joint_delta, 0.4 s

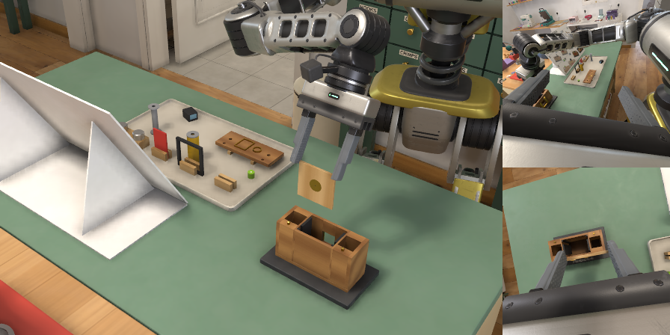R joints 79 25 -66 90 -130 101 71, 572 -138 183, 46 -16 -87, -32 -95 0, 65. L joints 39 32 12 141 -66 87 -23, 268 106 363, 9 -96 -26, -92 1 -38, 110. Torso joints 428. Base. Camera 1365 30 734, -78 -27 -57, -33 94 0

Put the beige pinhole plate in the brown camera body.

R495443483431478469502490 B500500500
